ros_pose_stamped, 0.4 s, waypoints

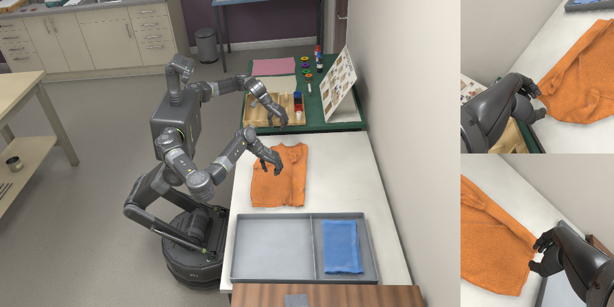R 482 -183 162, -6 -1 -100, 99 9 -6, 26, tips 15 26 124, 21 67 125, 4 67 125, -13 67 122, -28 70 109. L 483 150 162, -5 2 -100, -96 26 6, 30, tips 15 -24 124, 21 -70 125, 4 -70 126, -12 -70 122, -27 -71 109. Base. Camera 675 -1494 1305, -21 76 -61, 98 17 -13
right_pose: {position: {x: 0.4824, y: -0.1832, z: 0.1624}, orientation: {x: -0.676, y: -0.737, z: 0.024, w: 0.019}}
right_gripper: {position: 0.0263}
right_thumb: {thumb_x: 0.0152, thumb_y: 0.0260, thumb_z: 0.1242}
right_index: {index_x: 0.0210, index_y: 0.0674, index_z: 0.1252}
right_middle: {middle_x: 0.0039, middle_y: 0.0671, middle_z: 0.1251}
right_ring: {ring_x: -0.0126, ring_y: 0.0674, ring_z: 0.1219}
right_little: {little_x: -0.0278, little_y: 0.0700, little_z: 0.1089}
left_pose: {position: {x: 0.4827, y: 0.1496, z: 0.1618}, orientation: {x: 0.608, y: -0.793, z: -0.024, w: 0.015}}
left_gripper: {position: 0.0304}
left_thumb: {thumb_x: 0.0153, thumb_y: -0.0243, thumb_z: 0.1242}
left_index: {index_x: 0.0209, index_y: -0.0696, index_z: 0.1250}
left_middle: {middle_x: 0.0041, middle_y: -0.0697, middle_z: 0.1256}
left_ring: {ring_x: -0.0123, ring_y: -0.0698, ring_z: 0.1218}
left_little: {little_x: -0.0275, little_y: -0.0715, little_z: 0.1089}
base: {forward: 0.0000, left: 0.0000, turn_left: 0.000}

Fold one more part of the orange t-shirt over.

right_pose: {position: {x: 0.4760, y: -0.1834, z: 0.1657}, orientation: {x: -0.675, y: -0.737, z: 0.021, w: 0.015}}
right_gripper: {position: 0.0262}
right_thumb: {thumb_x: 0.0151, thumb_y: 0.0253, thumb_z: 0.1243}
right_middle: {middle_x: 0.0041, middle_y: 0.0677, middle_z: 0.1251}
right_little: {little_x: -0.0277, little_y: 0.0701, little_z: 0.1089}
left_pose: {position: {x: 0.4764, y: 0.1492, z: 0.1652}, orientation: {x: 0.608, y: -0.793, z: -0.021, w: 0.011}}
left_gripper: {position: 0.0302}
left_thumb: {thumb_x: 0.0152, thumb_y: -0.0244, thumb_z: 0.1242}
left_index: {index_x: 0.0209, index_y: -0.0694, index_z: 0.1249}
left_ring: {ring_x: -0.0123, ring_y: -0.0699, ring_z: 0.1218}
left_little: {little_x: -0.0281, little_y: -0.0715, little_z: 0.1096}
base: {forward: -0.0379, left: -0.0013, turn_left: -0.001}
